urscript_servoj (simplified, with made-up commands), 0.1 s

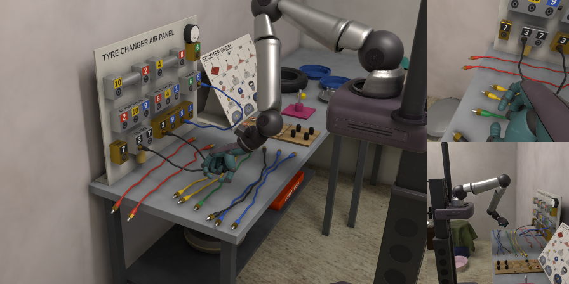R joints 4 76 36 121 17 -57 -5, 419 256 882, 3 44 -90, 99 -12 -2, 11, tips 17 29 107, 18 65 108, 7 44 74, -10 40 66, -21 39 60. Torso joints 844. Base. Camera -173 1310 1616, 44 -78 -45, -87 -50 1
servoj([0.0611, 1.3278, 0.6295, 2.1052, 0.2916, -0.9947, -0.0950])
rq_move(226)
set_thumb([0.017, 0.029, 0.107])
set_index([0.018, 0.065, 0.108])
set_middle([0.007, 0.044, 0.074])
set_ring([-0.010, 0.040, 0.066])
set_little([-0.021, 0.039, 0.060])
set_torso([0.844])
set_base([0.000, 0.000, 0.0000])

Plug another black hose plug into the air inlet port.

servoj([-0.0181, 1.4133, 0.5857, 2.0480, 0.1789, -0.9628, -0.1482])
set_thumb([0.017, 0.028, 0.107])
set_base([0.000, 0.000, 0.0001])
